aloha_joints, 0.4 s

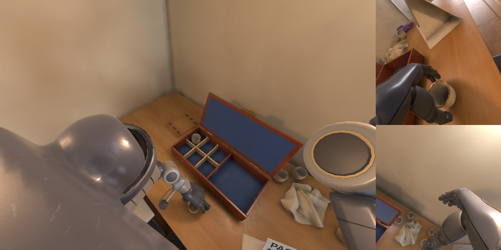R joints -34 105 26 59 -51 -115 -10, 558 -80 1441, 0 0 -100, 100 0 0, 96, tips 15 -12 123, 21 106 124, 4 106 125, -13 107 122, -28 104 102. L joints 104 56 -147 108 66 -32 -54, 236 167 829, 0 0 -100, -35 94 0, 77, tips 15 -1 125, 24 -93 126, 6 -93 126, -10 -41 66, -21 -39 60. Torso joints 700. Base. Head 45 47. Camera 89 58 1561, 48 48 -74, 71 -70 0
[1.814, 0.980, -2.564, 1.888, 1.144, -0.562, -0.950, 0.80, 0.015, -0.001, 0.125, 0.024, -0.093, 0.126, 0.006, -0.093, 0.126, -0.010, -0.041, 0.066, -0.021, -0.039, 0.060, -0.597, 1.835, 0.458, 1.034, -0.890, -2.012, -0.168, 1.00, 0.015, -0.012, 0.123, 0.021, 0.106, 0.124, 0.004, 0.106, 0.125, -0.013, 0.107, 0.122, -0.028, 0.104, 0.102, 0.700, 0.000, 0.000, 0.000, 0.789, 0.825]

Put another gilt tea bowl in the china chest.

[1.819, 0.977, -2.565, 1.887, 1.141, -0.565, -0.953, 0.72, 0.015, -0.005, 0.125, 0.024, -0.089, 0.126, 0.006, -0.088, 0.126, -0.010, -0.041, 0.066, -0.021, -0.039, 0.059, -0.597, 1.836, 0.458, 1.034, -0.890, -2.012, -0.168, 1.00, 0.015, -0.012, 0.123, 0.021, 0.106, 0.124, 0.004, 0.106, 0.125, -0.013, 0.107, 0.122, -0.028, 0.104, 0.102, 0.700, 0.000, 0.000, 0.000, 0.787, 0.825]
